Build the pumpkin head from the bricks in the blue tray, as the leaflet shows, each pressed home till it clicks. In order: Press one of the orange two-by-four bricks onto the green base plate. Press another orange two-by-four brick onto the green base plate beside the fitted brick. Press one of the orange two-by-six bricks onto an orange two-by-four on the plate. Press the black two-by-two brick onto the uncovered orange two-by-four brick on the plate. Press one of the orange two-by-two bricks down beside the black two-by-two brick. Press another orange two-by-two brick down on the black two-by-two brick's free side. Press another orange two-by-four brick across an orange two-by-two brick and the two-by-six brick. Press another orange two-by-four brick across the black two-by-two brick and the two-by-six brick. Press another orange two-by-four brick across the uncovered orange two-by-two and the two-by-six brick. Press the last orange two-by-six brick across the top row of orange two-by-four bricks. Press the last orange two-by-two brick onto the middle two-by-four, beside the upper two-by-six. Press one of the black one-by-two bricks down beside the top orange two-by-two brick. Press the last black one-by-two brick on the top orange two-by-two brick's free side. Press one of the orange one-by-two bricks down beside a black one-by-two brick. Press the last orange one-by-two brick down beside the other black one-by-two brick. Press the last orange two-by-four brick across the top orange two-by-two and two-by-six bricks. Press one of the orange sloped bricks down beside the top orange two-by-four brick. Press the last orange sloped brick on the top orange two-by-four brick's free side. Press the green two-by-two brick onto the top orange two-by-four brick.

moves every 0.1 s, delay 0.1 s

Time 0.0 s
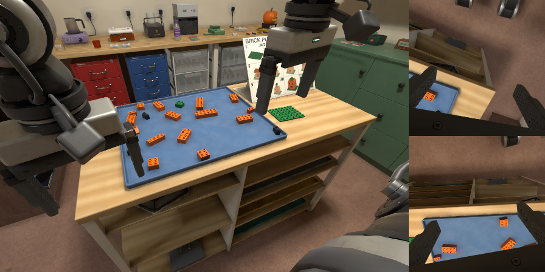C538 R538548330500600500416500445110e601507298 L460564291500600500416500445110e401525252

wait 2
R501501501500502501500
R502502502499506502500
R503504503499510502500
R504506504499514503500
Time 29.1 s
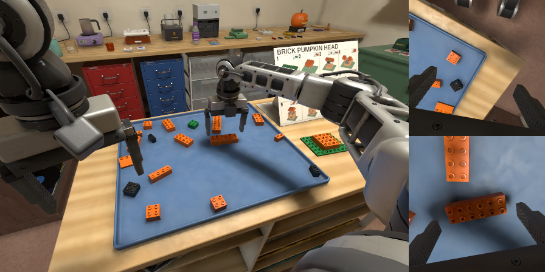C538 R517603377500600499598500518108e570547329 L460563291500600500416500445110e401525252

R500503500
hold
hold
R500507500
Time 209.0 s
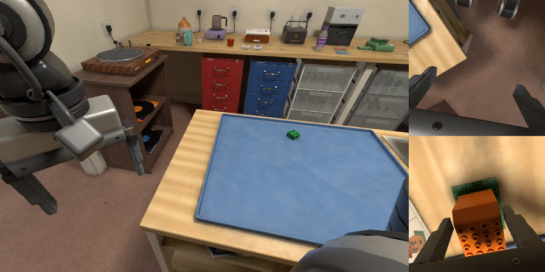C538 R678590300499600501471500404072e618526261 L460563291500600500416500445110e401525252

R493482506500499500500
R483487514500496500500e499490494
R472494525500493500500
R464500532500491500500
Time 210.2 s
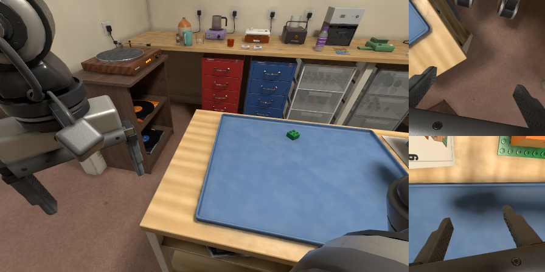C538 R638589335499600500503500400072e616518267 L460563291500600500416500445110e401525252

R461507534500491500500e498511525
R461507535500491500500
R460507535501491500500
R461507534501491500500
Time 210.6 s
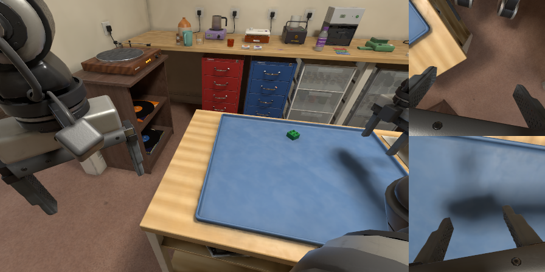C538 R621592350499600500517500401072e615521279 L460563291500600500416500445110e401525252

R461507534500491500500
R461507534500491500500
R460507534500490500500
R460507534500490500500
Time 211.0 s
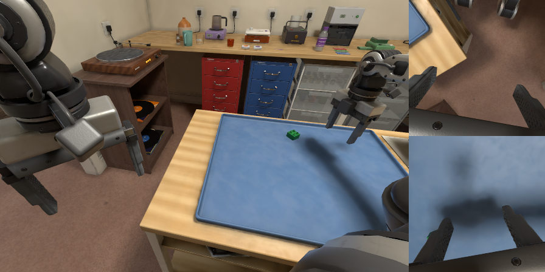C538 R603595365499600500530500405072e611528293 L460563291500600500416500445110e401525252

R461508535500491500500
R464509533501492500500
R468511528501493500500
R477513520500494500500
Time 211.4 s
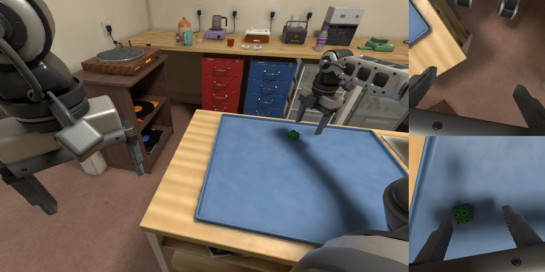C538 R587599380499600500543500410072e601539308 L460563291500600500416500445110e401525252

R488514510500497500500
R496511503
R500505500
hold
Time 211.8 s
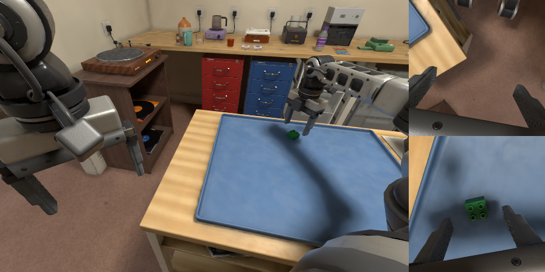C538 R582604384499600499546500411072e595544313 L460563291500600500416500445110e401525252

hold
R500500500500500500472
hold
hold
hold
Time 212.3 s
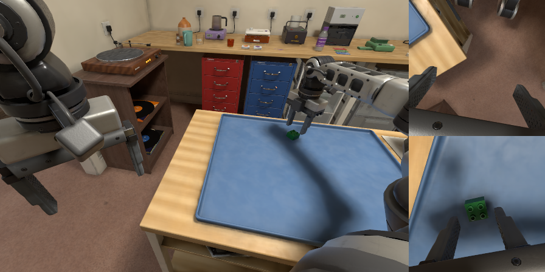C538 R582604384499600499546500411051e595544313 L460563291500600500416500445110e401525252

hold
R500504500
R500509500
R500513500
R501514500501500499500
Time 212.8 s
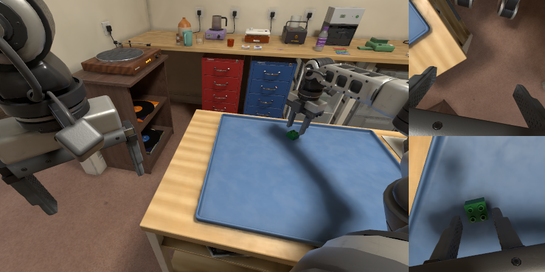C538 R582605384499600500546500411044e595545313 L460563291500600500416500445110e401525252

R501513500
R501509500
R500505500
hold
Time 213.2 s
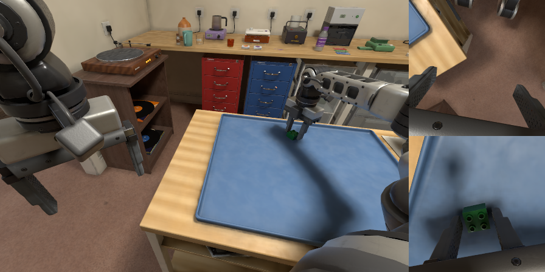C538 R582611384500600500546500411044e595546313 L460563291500600500416500445110e401525252

hold
hold
R500500500500500500460
R500500500500500500460
R500500500500500500465
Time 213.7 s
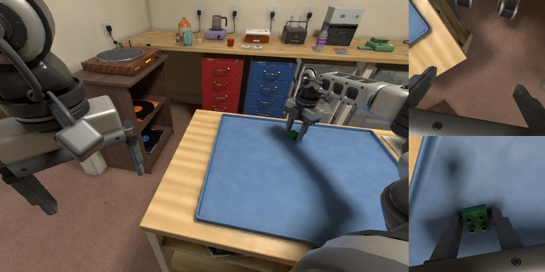C538 R582611384500600500546500411035e595546313 L460563291500600500416500445110e401525252

hold
R500495500
R500487500
R505481495500501500500
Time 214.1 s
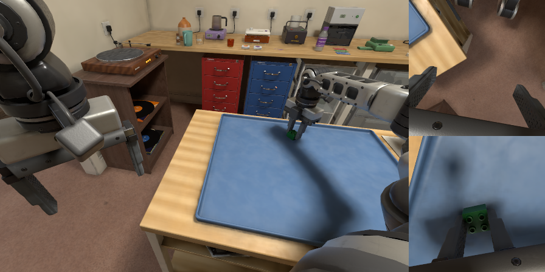C538 R582611384500600500546500411031e595546313 L460563291500600500416500445110e401525252

R515478487500504500500
R525479478500506500500
R533483470500508500500
R537486465499509500500
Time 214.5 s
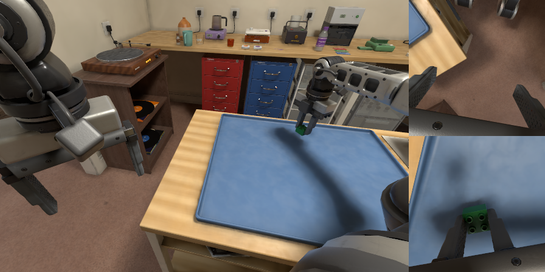C538 R588602379500600501542501409031e601540308 L460563291500600500416500445110e401525252

R538488464499510501500e521473466
R539489465500510501500e518478465
R539489465500510500500e514477465
R539489464499510500500e510477466
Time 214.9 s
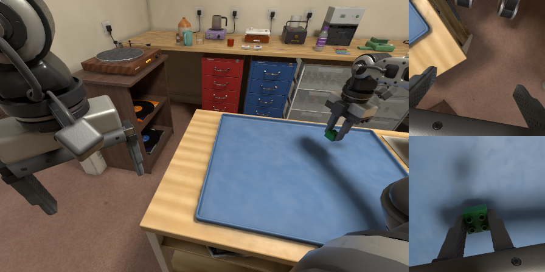C538 R605596363500600501528501404031e611528292 L460563291500600500416500445110e401525252

R539489464499510500500e508481467
R539489465500510500500e507486468
R539489465500509500500
R539489464499509500500
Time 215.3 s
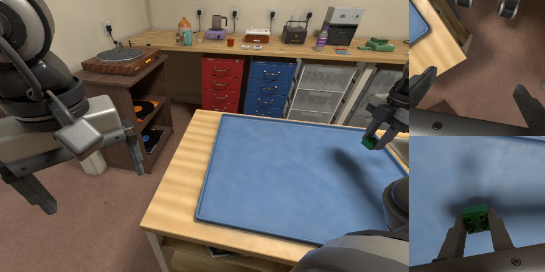C538 R622591348500600501513501401031e615519277 L460563291500600500416500445110e401525252

R539489464499510500500
R539489465500510500500
R539489465500510500500e501497476
R539489464500510499500e501499479
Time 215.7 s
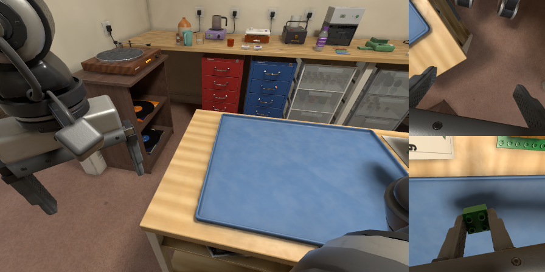C538 R639586332500600500498500400031e615515266 L460563291500600500416500445110e401525252

R539489464500510499500e500498482
R539489465499510500500e499500486
R539490465499510500500e501503491
R536493467500509500500
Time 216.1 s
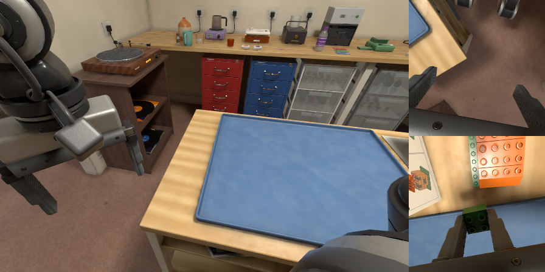C538 R656581316500600500483500402031e616515258 L460563291500600500416500445110e401525252

R531496471500508500500
R522502480499505500500
R511509491499502499500
R504510497500501499500
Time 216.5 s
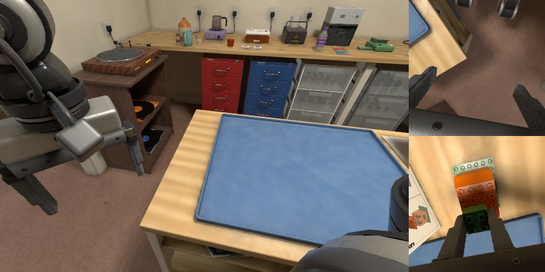C538 R670580304499600500471500404031e616517256 L460563291500600500416500445110e401525252

hold
hold
hold
R499504500
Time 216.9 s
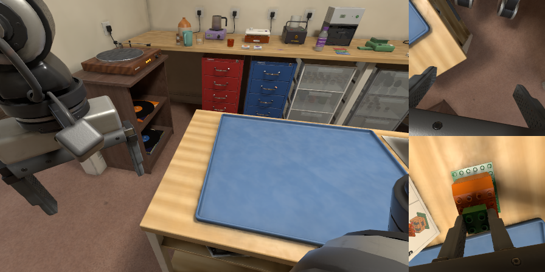C538 R671583303500600500471500404031e617518256 L460563291500600500416500445110e401525252

R499508500
R499508500
R500507500
R500505500
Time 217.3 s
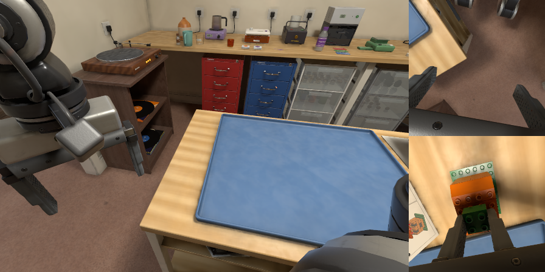C538 R670585303500600500471500404031e617519255 L460563291500600500416500445110e401525252

R500504500
R499506500
R498510500
R498512500
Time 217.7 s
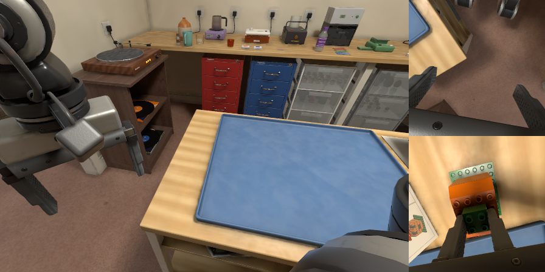C538 R671587303501600501470501404031e617520255 L460563291500600500416500445110e401525252

R498512500
hold
R498511500
R499507500
R499503500
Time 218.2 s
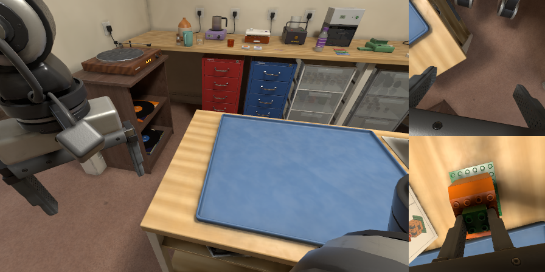C538 R671587303501600501470501405031e618520256 L460564291500600500416500445110e402525253

R499502500
hold
hold
R500500500500500500500
hold
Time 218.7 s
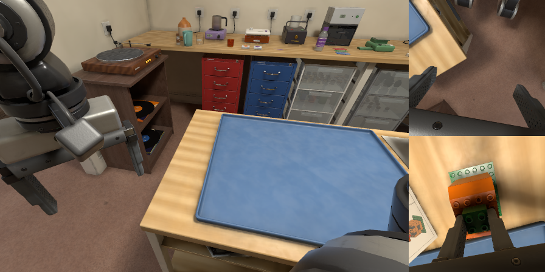C538 R670587303500600500470501404031e617520255 L460563291500600500416500445110e401525252

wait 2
R500500500500500500510
R500500500500500500509
hold
R500495500500500501500
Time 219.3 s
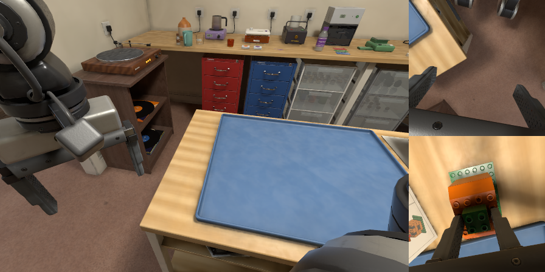C538 R670587303501600500470501404040e617519255 L460563291500600500416500445110e401525252

R500488500
R500476500
R499465499
R493462497
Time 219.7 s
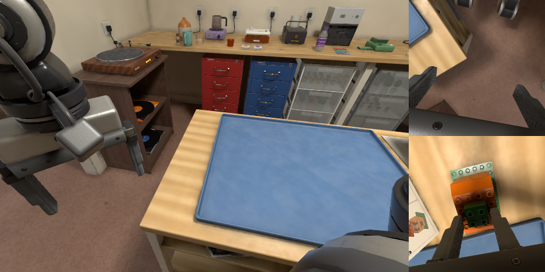C538 R670582303500600500470500404040e616517256 L460563291500600500416500445110e401525252

R486465495
R478470493
R472475491
R475481491e490486478
